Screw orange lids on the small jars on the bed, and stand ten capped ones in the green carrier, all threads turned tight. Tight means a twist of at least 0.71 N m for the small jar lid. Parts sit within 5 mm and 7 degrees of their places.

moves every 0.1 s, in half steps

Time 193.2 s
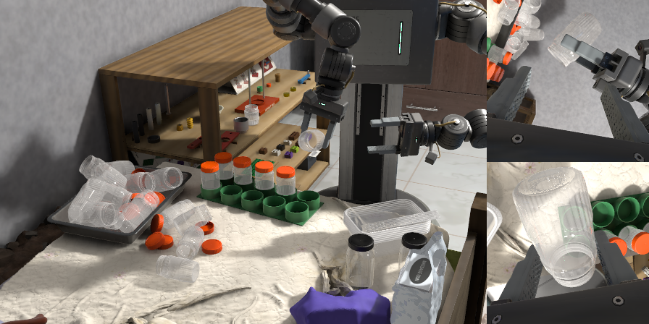C525 R540661619474597499409476534055e517558650 L577659620400500496501402479076e706638628

R500500500530390501500
R498500501530390501500e501498502 L493500499
R500498500530390501500e495504498 L482498500
R500500500530390501500 L467500501
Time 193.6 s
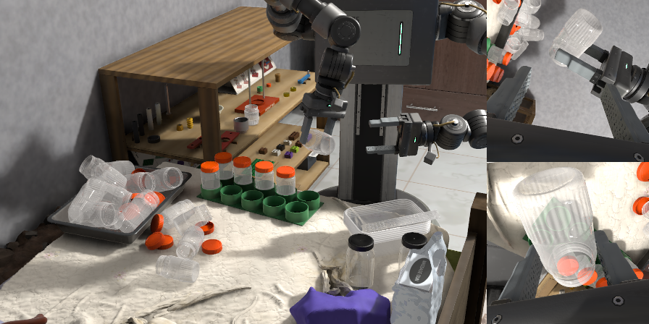C525 R540660619474597499414477454055e517558650 L575658620400500496501402478076e705638627

R500502500530390501500 L454500499
R500500500530390501500e505494502 L447500498
R500498500527394500500e496500500 L450498499
R500500500522412500500e490508498 L462500499
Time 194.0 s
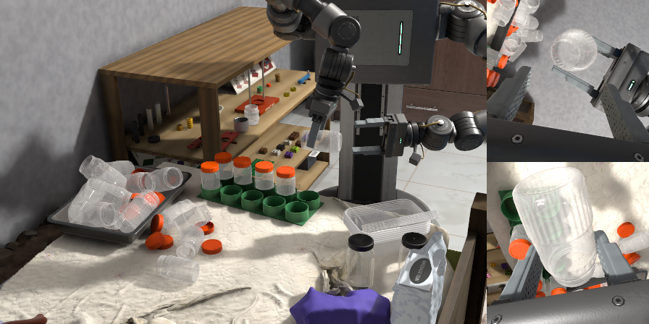C525 R540660619474597499473492404055e517557650 L565658620400500496501402479076e695641624

R498500501518434500500 L475500499500502500500
R500500500510464502500 L488500499
L498498501500500500500
L501500502
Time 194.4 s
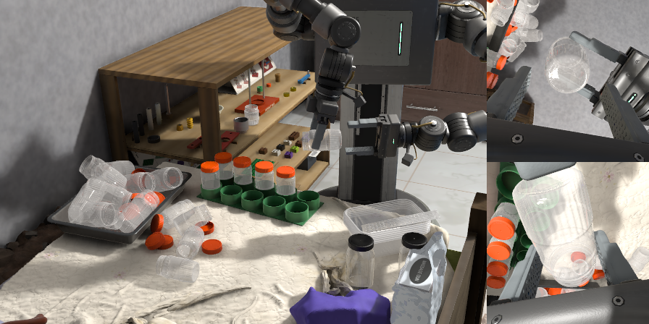C525 R540661619474597499504500400055e517558650 L562658619400500497501402479076e692641623

hold
hold
R505500502 L494500501
R513498503 L487500500
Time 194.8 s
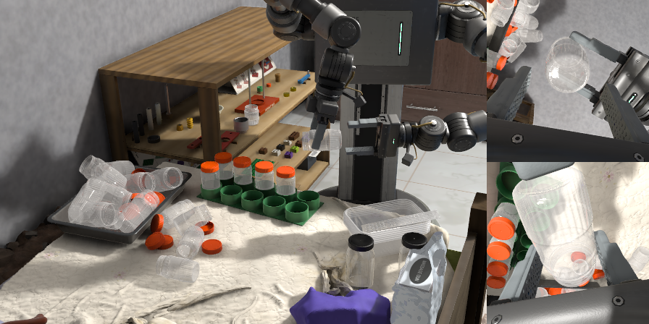C525 R540661619474597499503500400055e517558650 L562658619400500497501402479076e692642623

R526498502500498500500 L475500499
R534498501 L466500499
R541500501 L462500499e461502489
R538500501500498500500 L463500499
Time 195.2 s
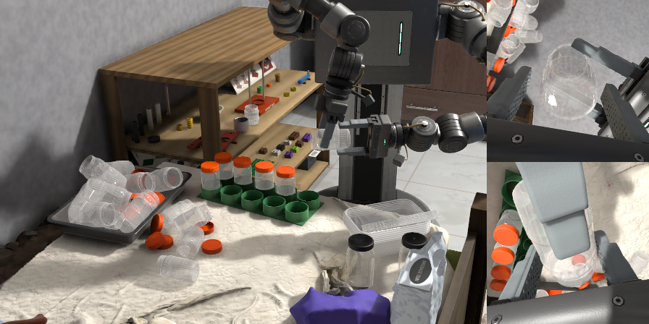C525 R545660619474597499504500400055e522558649 L556659619400500497501402478076e686643621

R530498501 L472500498
R519498502 L484500499500500500460
R510500502 L493500499500500500460
L496500500500500500460
